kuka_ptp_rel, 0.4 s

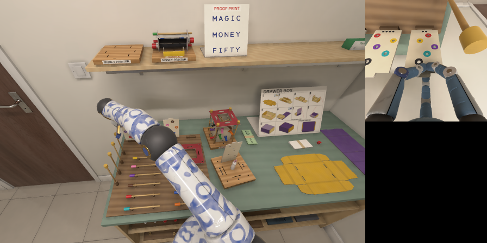R joints -40 60 8 46 -34 53 -5, 652 440 969, 53 3 -85, 38 89 27, 3, tips 0 -6 146, 7 3 146, -14 7 147. Torso joints 534. Base. Head -2 43. Camera 23 149 1564, 73 -2 -68, -3 -100 0

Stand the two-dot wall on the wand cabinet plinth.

PTP_REL {A1 -0.01, A2 -1.30, A3 0.50, A4 -2.35, A5 0.88, A6 3.51, A7 -1.17}
GRIP(0.0)
